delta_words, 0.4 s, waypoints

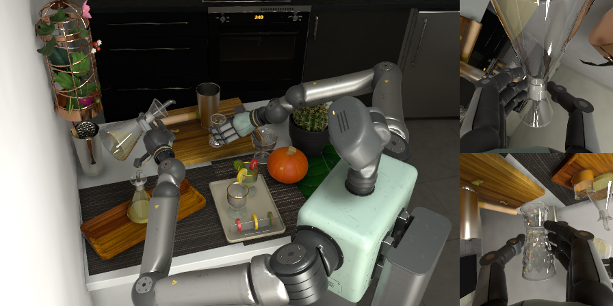R -22 1184 1460, -80 54 26, -31 -2 -95, 32, tips 0 -25 145, 23 21 146, 0 25 147, -23 22 146. L -234 1040 1321, -39 -2 92, -48 -85 -22, 29, tips 0 25 144, 23 -27 147, 0 -21 146, -23 -22 146. Base. Camera 1403, 1 66 75, 100 -2 0

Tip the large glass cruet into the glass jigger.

R up 1 tipaway 0 close 14t500515495i500493498m500490497r500493498 L right 62 down 36 away 66 tipnear 7 cw 3 tipleft 16 close 14t500479492i500513497m500513496r500512496 B500500501
